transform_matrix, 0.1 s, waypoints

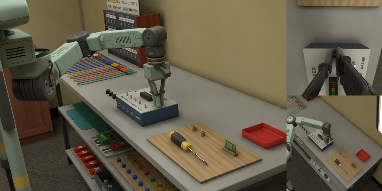R 653 -73 81, 0 0 -100, -100 5 0, 6. Base. Camera -8 -1182 576, 44 83 -34, 86 -50 -8
matrix: -0.051 -0.999 -0.003 0.653 -0.999 0.051 0.000 -0.073 0.000 0.003 -1.000 0.081; gripper: 0.006
base: 0.000 0.000 0.000

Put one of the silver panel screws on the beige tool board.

matrix: -0.062 -0.998 -0.002 0.653 -0.998 0.062 -0.002 -0.073 0.002 0.002 -1.000 0.083; gripper: 0.000
